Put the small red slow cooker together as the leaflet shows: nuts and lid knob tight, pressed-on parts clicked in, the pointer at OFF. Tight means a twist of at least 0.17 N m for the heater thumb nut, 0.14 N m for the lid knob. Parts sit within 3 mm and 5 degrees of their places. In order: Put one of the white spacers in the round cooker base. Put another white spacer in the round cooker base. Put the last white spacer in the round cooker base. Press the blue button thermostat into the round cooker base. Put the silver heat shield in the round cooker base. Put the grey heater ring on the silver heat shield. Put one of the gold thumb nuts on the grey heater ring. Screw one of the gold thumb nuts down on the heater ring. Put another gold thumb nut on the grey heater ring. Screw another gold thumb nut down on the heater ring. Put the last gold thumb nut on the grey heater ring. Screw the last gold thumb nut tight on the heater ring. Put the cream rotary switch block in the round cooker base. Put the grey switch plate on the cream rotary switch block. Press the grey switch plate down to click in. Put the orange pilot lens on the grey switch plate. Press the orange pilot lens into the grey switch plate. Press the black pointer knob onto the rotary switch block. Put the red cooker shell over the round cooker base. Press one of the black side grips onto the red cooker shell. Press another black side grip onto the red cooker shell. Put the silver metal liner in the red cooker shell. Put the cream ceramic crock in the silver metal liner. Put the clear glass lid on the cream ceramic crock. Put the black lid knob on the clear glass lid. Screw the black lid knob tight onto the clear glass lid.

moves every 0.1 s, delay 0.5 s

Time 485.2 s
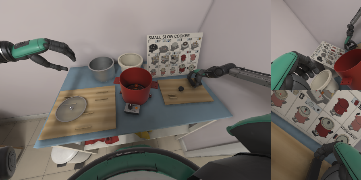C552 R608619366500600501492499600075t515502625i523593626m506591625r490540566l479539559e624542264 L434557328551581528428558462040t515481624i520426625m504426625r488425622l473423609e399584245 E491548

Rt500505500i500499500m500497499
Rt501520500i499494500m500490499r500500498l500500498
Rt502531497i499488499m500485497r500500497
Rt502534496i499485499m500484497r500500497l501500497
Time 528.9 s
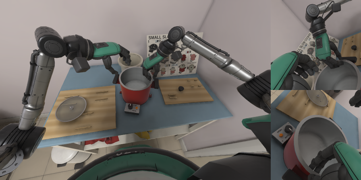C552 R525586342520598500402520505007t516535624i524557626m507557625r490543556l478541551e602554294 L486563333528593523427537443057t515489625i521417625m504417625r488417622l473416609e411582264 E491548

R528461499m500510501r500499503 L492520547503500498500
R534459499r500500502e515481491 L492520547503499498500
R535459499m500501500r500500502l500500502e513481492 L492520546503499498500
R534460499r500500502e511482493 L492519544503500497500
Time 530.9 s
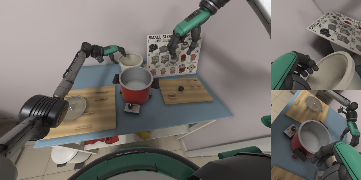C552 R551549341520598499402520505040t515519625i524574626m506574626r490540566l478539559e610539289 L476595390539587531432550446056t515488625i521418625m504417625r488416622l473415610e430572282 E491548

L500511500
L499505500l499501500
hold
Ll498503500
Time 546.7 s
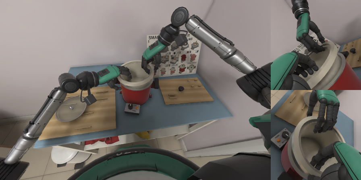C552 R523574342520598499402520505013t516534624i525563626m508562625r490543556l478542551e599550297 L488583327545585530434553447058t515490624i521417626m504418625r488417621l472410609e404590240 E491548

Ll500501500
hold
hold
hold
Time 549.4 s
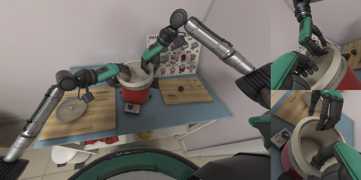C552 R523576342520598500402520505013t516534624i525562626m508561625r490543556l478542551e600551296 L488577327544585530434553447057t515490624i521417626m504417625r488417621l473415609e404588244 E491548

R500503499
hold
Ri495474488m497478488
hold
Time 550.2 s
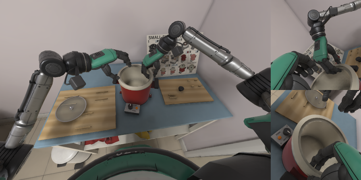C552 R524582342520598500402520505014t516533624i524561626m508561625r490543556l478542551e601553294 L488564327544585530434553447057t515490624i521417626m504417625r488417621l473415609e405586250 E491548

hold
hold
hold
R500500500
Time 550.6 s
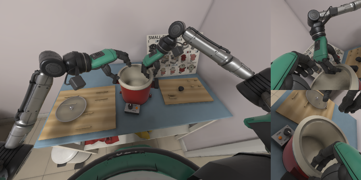C552 R524582342520598499402520504014t513533624i522561626m504562625r490543556l478542551e601553295 L488564327544585530434553447057t515490624i521417626m504417625r488417621l473415609e405586251 E491548

R501502500
R501504500e501497500
R501504501
R502504500
R502504500
R502504500
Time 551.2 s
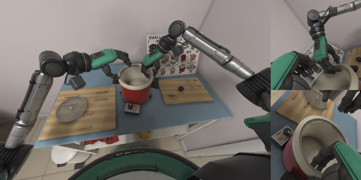C552 R524582342520598499402520504014t513533624i522561626m504562625r490543556l478542551e601553294 L488564327544585530434553447057t515490624i521417626m504417625r488417621l473415609e405586251 E491548

hold
R501500500500500499500
hold
hold
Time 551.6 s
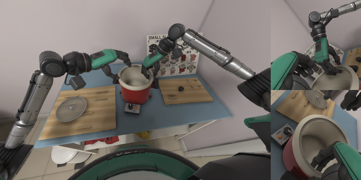C552 R524584342519598500402519504014t513532624i522561626m504562624r490543556l478542551e602552294 L488564327545584530434553447057t515490624i521417626m504417625r488417621l473415609e405586251 E491548

hold
hold
hold
R502499499499500498500
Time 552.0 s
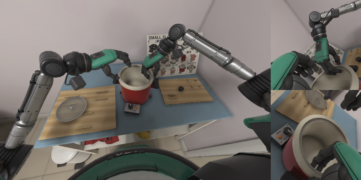C552 R524584342518598500402518504014t513532624i522561625m504562624r490543556l478542551e602552294 L488565327544585530434553447057t515490624i521417626m504417625r488417621l473415609e405586250 E491548

R502499498
R502499497
R502499496500501498500
hold
R501500499
hold
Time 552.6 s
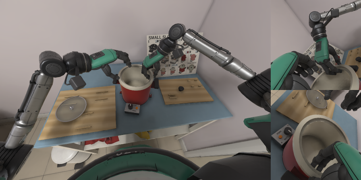C552 R524584342519598500402519504014t513532624i522561625m503561624r490543556l478542551e602552294 L488565327544585530434553447057t515490624i521417626m504417625r488417621l473415609e405586250 E491548

hold
R500500501
hold
Ri497474487m502479489
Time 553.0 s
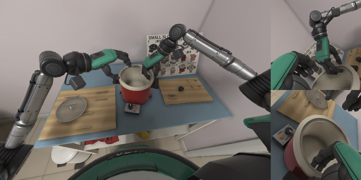C552 R525584341520598500402520504014t513532624i522561625m503561624r490543556l478542551e602552294 L488564327545585530434553447057t515490624i521417626m504417625r488417621l473415609e405586251 E491548

hold
hold
R500500499i497476488
R499499499
R499499499
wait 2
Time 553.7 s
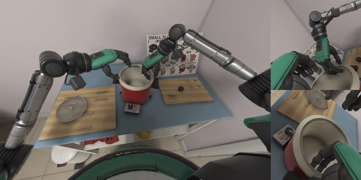C552 R524584341520598499402520504014t513531624i523560625m501561624r490543556l478542551e602552294 L488564327545585530434553447057t515490624i521417626m504417625r488417621l473415609e405586251 E491548

R500500500
Rt506548472m505478488
hold
hold
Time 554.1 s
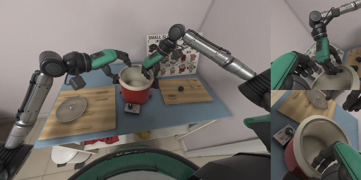C552 R524584341520598500402520504015t512531624i521560625m500561624r490543556l478542551e602552294 L488564327544585530434553447057t515490624i521417626m504417625r488417621l473415609e405586250 E491548

Rt506548472i499475488m500480490
hold
Rm498481490 Lt500502501i500496501m500505499r500501500
Lt500509501i498489501m500518490r500516495l501507500
Lt500517500i496482499m501532473r501537477l503529494
Lt500519498i495483497m502532460r502538459l506543475
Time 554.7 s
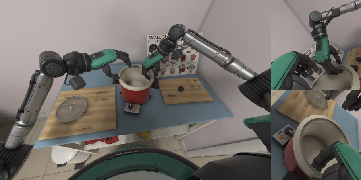C552 R524584341520598499402520505014t512531624i521560625m507560624r490543556l478542551e602552294 L488565327544585530434553447057t515490624i521417626m504417625r488417621l473415609e405586250 E491548

Lm503518463r502523453l505535456
Lm501506481r501507469l503516461
Lm500501491l500502477
Li500499500m500500496r500500498
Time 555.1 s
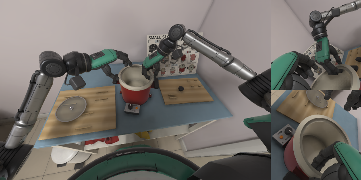C552 R524584341520598499402520505014t511531624i521560625m506560624r490543556l478542551e602552294 L488564327544585530434553447062t515499625i519405626m503438613r487437614l474427609e405586251 E491548

Lr500500499l500499497
hold
hold
R499499500t505538482i499480491m500485493 L496491499t500493501i500503501
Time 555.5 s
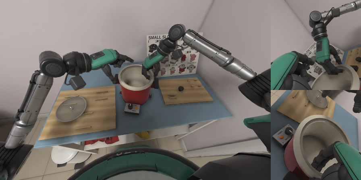C552 R524584341520598499402520505014t511531624i521560625m506560624r490543556l478542551e602552294 L488564327544585530434553447071t515512623i515395624m506456577r490460567l478462563e405586251 E491548

R499498500t501514496i500493498m500495498 L491485499499500501500t500487502i499508502
Rt500499500i500501500m499500500 L477496498497500504500t500485501i500511501
R500497500t500499500m499501500 L464513496496500507500t500488500i500513500
Rt500499500i500502500m500502500 L457521495495500507500t500490500i500511500
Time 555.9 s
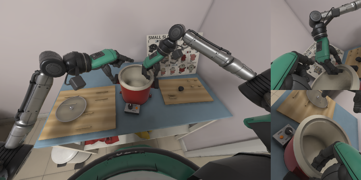C552 R524584341520598499402520505014t511531624i521560625m506560624r490543556l478542551e602552294 L488564327544585530434553447072t515512623i515394624m506456574r490460566l478461560e405586251 E491548

R500495499t500499500i500502500m500502500 L455523495495500507500t500488500i500512500
R500486499t500495499i500506500m500506500r500499501l500499501 L456523495495500508500t500486500i500513500
R503477501t502489499i501511500m500512500r500498504l500500503 L456523495495500508500t500488500i500512500
R517476505500500502500t503486499i502516500m501516500l500499504 L456523495495500508500t500491500i500512500e487491478
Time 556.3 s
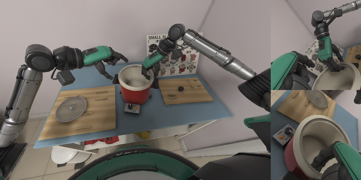C552 R524584341520598499402520505018t512529625i521562625m505561625r490543556l478542551e601552294 L479564325540588527432548445049t515496625i515407625m506456574r490460566l478461560e399583248 E491548

R534481509500500504500t502490500i502512500m501512501r500499507l501497504 L456523495495500508500t500492500i500511500e490492480
R546489511500500505500i502505500m500505500l501497504 L457522495495500508500t500496499i500506499l501500499
R551496512500500505500t501499500m500501500r500500504l501499504 L457522495495500508500t502479494i503521494m500500497r500500497l501500498
R552499512500500505500t501500500r500500502 L457523495494500508500t500498500i500502500m500501500r501500500l501500500
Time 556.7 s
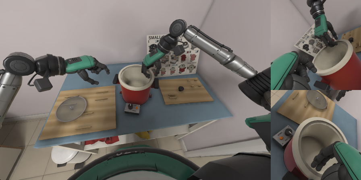C552 R525578341520598500402520504030t512523624i521569625m505568625r490542558l478541552e601550295 L459574323530593520427536442027t515481625i515423625m506456574r490460566l478461560e391578237 E491548

R552499512500500505500 L456523496494500508500t501489497i501510497m500500499r500500499l500500499
R552499513500500505500r500500501l500500501 L455523496495500508500t499508502i498492502m500500502r500500501l500500501
R551500513499500505500 L456523496495500508500i499494502
R550506512499500505500 L458522495495499508500t499508502m500500501r500500501
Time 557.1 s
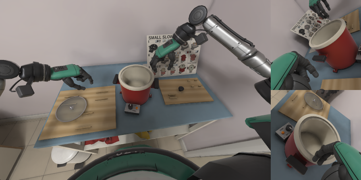C552 R542573345513599500401513504051t514514624i523579625m506579625r490540564l479539558e610547287 L439584321519597514424524440009t515470623i516437624m506456573r490460565l479461559e386575228 E491548

R546515511500500505500e506496492 L462520496496499507500
R535530508500500503500 L470516497496500506500
R522542505 L479511498497500504500
R512548503500500500500 L489505499
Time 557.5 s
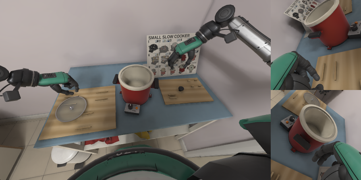C552 R564572351505600500400505504050t515514624i523579625m506579625r490540566l479539559e616545279 L420594318509599506422510438008t515469623i516437624m506456574r490460566l479461559e384570224 E491548

R507545501 L497502499500500501500
R504536500
R502524500
R501512500 L500499500
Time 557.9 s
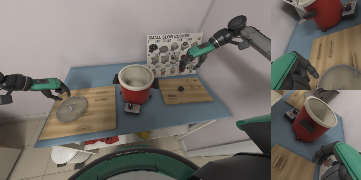C552 R580584354500600500400500504050t515514624i523579625m506579625r490540566l479539560e618546276 L406602317501600501422501438012t515473624i515434625m506456574r490460566l479461560e382568222 E491548

hold
hold
hold
hold
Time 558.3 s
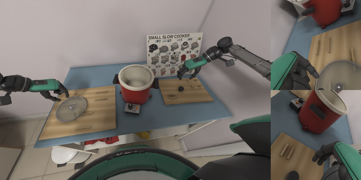C552 R582600355500600500400500504050t515514624i523579625m506579625r490540566l479539560e617550276 L405602316500600501422500438012t515473624i515434625m506456574r490460566l479461560e382568222 E491548

hold
R499501499
hold
R500500500
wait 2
R501511496t500503500i500498500m500498500
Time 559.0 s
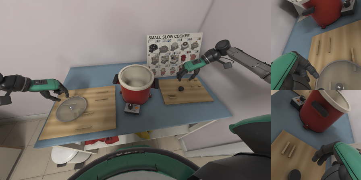C552 R582601355500600500400500504050t515514624i523579625m506579625r490540566l479539560e617550276 L405602316500600501422500438012t515473624i515434625m506456574r490460566l479461560e382568222 E491548

R502523492t500506500i500497500
R503531491500500501500t500502500i500498500
R503532492t500506500i500497500m500497500
R501528496t500499500i500501500m500500501
R500520499i500501500
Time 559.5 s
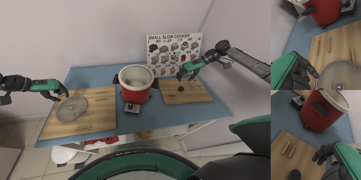C552 R582601355500600501400500504050t515514624i523579625m506579625r490540566l479539560e618550275 L405602316500600501422500438012t515473624i515434625m506456574r490460566l479461560e382568222 E491548

R500511500m500501500
R500503500
hold
hold
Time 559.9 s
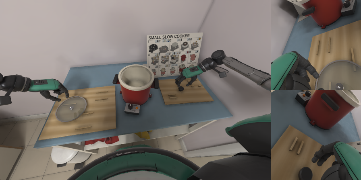C552 R583615352499600500400499505042t515519624i523576625m506576625r490540566l479539560e617553274 L405602316500600501422500438012t515473624i515434625m506456574r490460566l479461560e382568222 E491548

Rt500503500i500497500m500497500
Rt500505500i500495500m500495500
Ri500495500
Rt500504500i500495500m500495500
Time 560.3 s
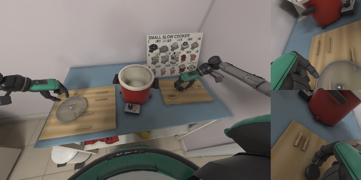C552 R583619352499600500400499504045t515517624i524577625m506577625r490540566l479539560e617554274 L405602316500600501422500438012t515473624i515434625m506456574r490460566l479461560e382568222 E491548

Rt500503500i500495500m500495500
Rt500503500i500495500m500495500
Rt500500501i500495500m500495500
Rt500501500i500499500m500499500
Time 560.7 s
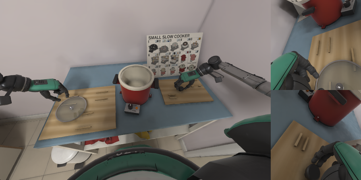C552 R583619352499600500400499504037t515521624i523573625m506573625r490540566l479539560e617554274 L405602316500600501422500438012t515473624i515434625m506456574r490460566l479461560e382568222 E491548

Rt501508498i500498499m500498499r500500499l500500499
Rt501516496i499495498m500496498r500500497l501500497
Rt502518496i499492498m500493497
Rt501516496r500500497l501501497
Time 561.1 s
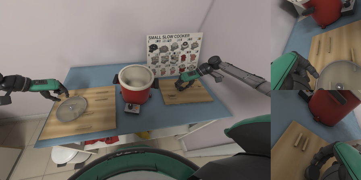C552 R583619352499600500400499504031t515521625i524568626m506568625r490540566l479539560e617554274 L405602316500600501422500438012t515473624i515434625m506456574r490460566l479461560e382568222 E491548

Ri499490498m500491497r500500497l501500498
Rl500500498
Rr500500497l500500498
L500501499t500497500i499502500
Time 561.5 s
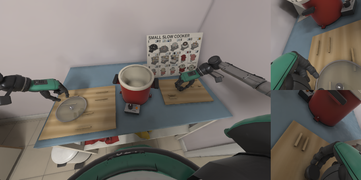C552 R583619352499600500400499504029t515524624i524568625m506568625r490540563l479539557e617554274 L405602316500600501422500438012t515473624i515434625m506456574r490460566l479461560e382568222 E491548

Rt502517496i499492498m499492498r500501497l500501498 L502511496499500500500t500496499i500504499
L504522493t501487497i502513496m500500497r500500498l500500498
L504530492499501500500t500498500i500503500m499500500r500499500l501500500
Rr499501498l500501498 L503533493t501492498i501508498m500500499r500500498l500500499
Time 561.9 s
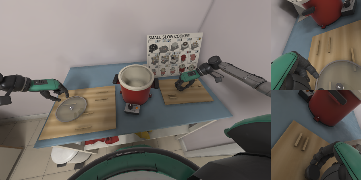C552 R583619352499600500400499504028t515524624i524568625m506567625r490540560l479539554e617554274 L405602316500600501422500438012t515473624i515434625m506456574r490460566l479461560e382568222 E491548

L502528496499500500500t500506502i499494502m500500502r500500501l500500501
L501520498
Rr500502499l500501500 L500511500i499493502
hold
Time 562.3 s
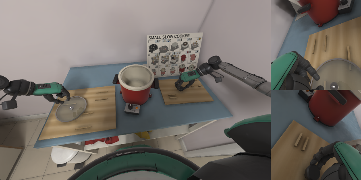C552 R583619352499600500400499504028t515524624i524568625m506567625r490541558l479540552e617554274 L407610314500600499421499438000t515464623i516443623m506457573r490460565l479461559e383570219 E491548

hold
hold
hold
Lt500496500i500503500
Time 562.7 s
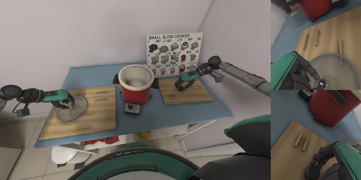C552 R583619352499600500400499504028t515524624i524568625m506567625r490542556l478542551e617554274 L407620313500600498422499438007t515469624i516438625m506456575r490460566l478461559e385573218 E491548

Lt500494500i501505500
Lt500494500i501506500
Lt500495500i501506500
Lt499495500i500506500
Lt499495500i500506500
Lt500497499i500503499m500500499
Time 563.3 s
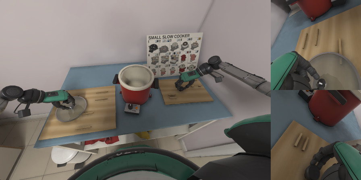C552 R583619352499600500400499504028t515524624i524568625m506567625r490543556l478542551e617554274 L407620313500600498421499438004t515467625i516440626m506456575r490460566l478461560e385573218 E491548

Lt501493497i501507497m500500497r500500498l501500498
Lt501492496i501507496r500500497
Lt501491497i501505497m500500497l501500497
Lm500500497r500500497
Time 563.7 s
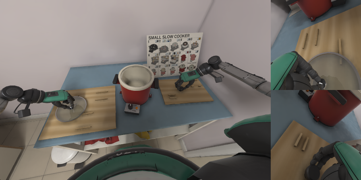C552 R583619352499600500400499504028t515524624i524568625m506567625r490543556l478542551e617554274 L407620313500600498421499438000t515463625i516445626m506456575r490460566l478461560e385573218 E491548

L500499500t501490497i501508497m500500497r500500497l501500498
L500496500i502509497m500500497r500500497l500500498
L500492500t501490497i502510497m500500497r500500497l500500498
L500490500i502511496m500500497l500500498
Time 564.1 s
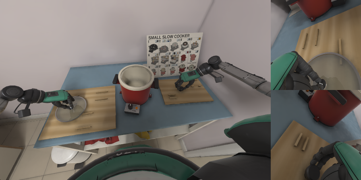C552 R583619352499600500400499504028t515524624i524568625m506567625r490543556l478542551e617554274 L407620313500600498421499438000t515463624i516446625m506456571r490460563l479461557e385573218 E491548

L500491500m500500497r500499497l500499498
L500493500
Lm500499497l500499498
hold
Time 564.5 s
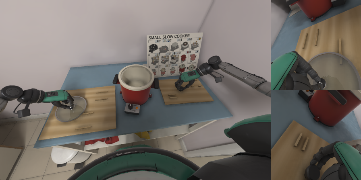C552 R583619352499600500400499504028t515524624i524568625m506567625r490543556l478542551e617554274 L407619313500600498421499438000t515461624i517446626m506456568r490460560l479461555e385573218 E491548

Ri498491498m500492497 Lr499499499l500499499
hold
hold
R500488500 L501487500r500498499
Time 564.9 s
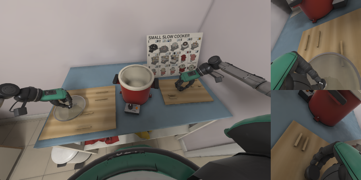C552 R583619352499600500400499504028t515524624i524568625m506567625r490543556l478542551e617554274 L407616313500600498421499438000t515462624i517446625m506456564r490459557l478460552e385572218 E491548

R499475500501500501500e505488498 L501473499
R494463500501501506500e507485496 L500460499
R489457500501503510500 L500452499
R487454500501503512500 L501448499
